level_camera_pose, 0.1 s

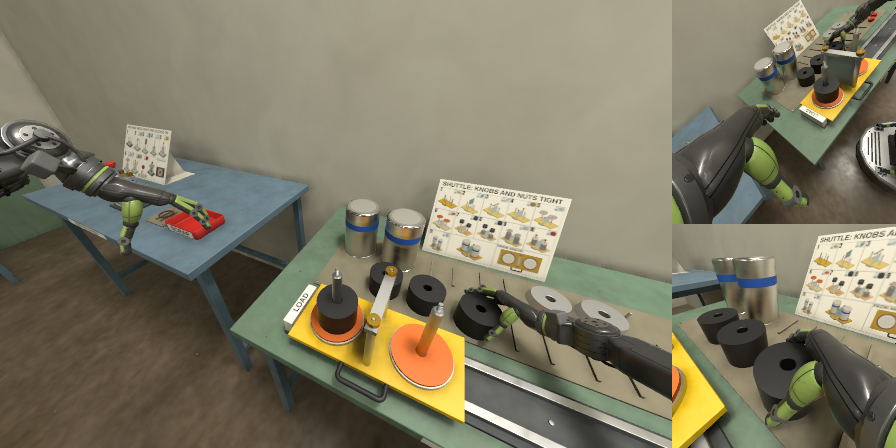R 399 569 381, -64 74 17, 6 -17 98, 96, tips 8 -17 120, 22 112 120, 4 110 121, -14 108 119, -30 103 103. L -342 286 365, 14 97 -20, -77 -2 -63, 96, tips 15 23 117, 21 -117 118, 4 -118 118, -13 -118 115, -28 -115 94. Base. Head 0 34. Camera 622, 0 57 82, 100 0 0
R600642345436574517506483598096t500500500i500500500m500500500r500500500l500500500 L414572341514597480423498437096t500500500i500500500m500500500r500500500l500500500 B500500500 E500500

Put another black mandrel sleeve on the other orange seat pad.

R600642345436575517506483598092t500520505i499493502m500493503r499489502l497491505 Li500499499r499500500 E501500
